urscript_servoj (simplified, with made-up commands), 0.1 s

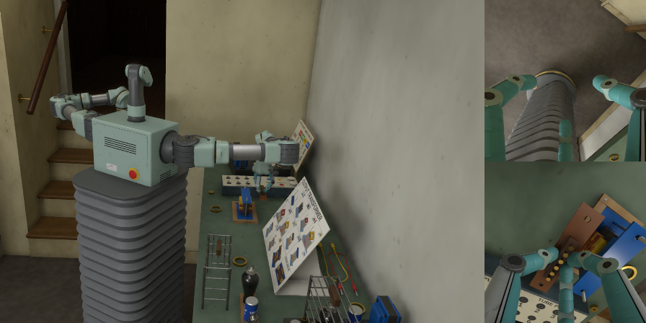R joints 96 62 -105 108 -121 95 76, 459 -352 969, 2 -2 -100, -53 84 -3, 11, tips 0 -19 147, 6 7 145, -10 7 144. L joints 91 75 -83 116 -127 119 1, 399 400 1050, 1 0 -100, 100 0 1, 81, tips 0 48 146, 42 -25 146, -42 -24 147. Torso joints 421. Base. Camera -1159 -1000 1779, 84 39 -36, 45 -89 8
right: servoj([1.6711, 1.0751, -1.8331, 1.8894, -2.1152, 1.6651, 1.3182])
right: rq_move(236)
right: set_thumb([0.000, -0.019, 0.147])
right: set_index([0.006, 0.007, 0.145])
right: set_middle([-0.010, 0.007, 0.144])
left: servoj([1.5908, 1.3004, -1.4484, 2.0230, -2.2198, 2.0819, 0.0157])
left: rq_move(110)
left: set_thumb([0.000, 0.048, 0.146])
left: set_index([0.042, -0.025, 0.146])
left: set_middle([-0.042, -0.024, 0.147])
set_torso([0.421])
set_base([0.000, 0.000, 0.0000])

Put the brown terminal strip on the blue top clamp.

right: servoj([1.7197, 1.0805, -1.8062, 2.1085, -2.1402, 1.7600, 1.5068])
right: rq_move(255)
right: set_thumb([0.000, -0.011, 0.143])
right: set_index([0.003, 0.002, 0.142])
right: set_middle([-0.007, 0.004, 0.142])
left: servoj([1.5897, 1.3005, -1.4486, 2.0235, -2.2200, 2.0807, 0.0166])
left: rq_move(111)
left: set_index([0.042, -0.024, 0.146])
set_base([0.000, 0.000, 0.0003])
